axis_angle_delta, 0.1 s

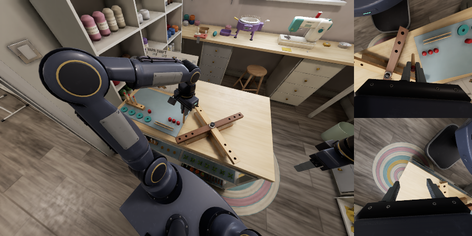R 406 -261 233, 0 0 -100, -77 64 0, 70. L 356 245 207, 0 1 -100, 18 98 1, 11. Base. Head 37 54. Camera 30 45 674, 47 36 -81, 61 -80 0

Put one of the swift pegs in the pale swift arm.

right position: 0.0 0.0 0.0
left position: 0.4 -5.3 0.4; rotation: -0.47 0.28 0.84 0.6; gripper: 0.0
base: 0.0 0.0 0.0
